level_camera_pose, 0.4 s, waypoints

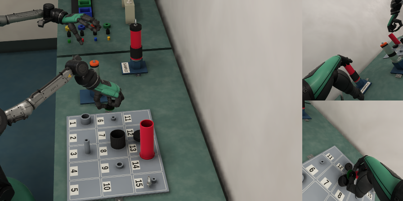R -148 1038 1429, 0 100 -1, 95 0 32, 8, tips 18 30 106, 18 61 108, 7 44 67, -10 42 60, -21 40 55. L -278 1030 1956, 64 70 -32, -63 71 31, 96, tips 15 12 123, 21 -106 124, 4 -106 125, -12 -107 122, -28 -104 102. Base. Camera 1184, 0 58 82, 100 0 0
R463760607500600499595500532008t500500500i500500500m500500500r500500500l500500500 L431757739564570468437571531096t500500500i500500500m500500500r500500500l500500500 B500500500

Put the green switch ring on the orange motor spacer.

R453752643500600500586500551004t500502499i500496498l501500500
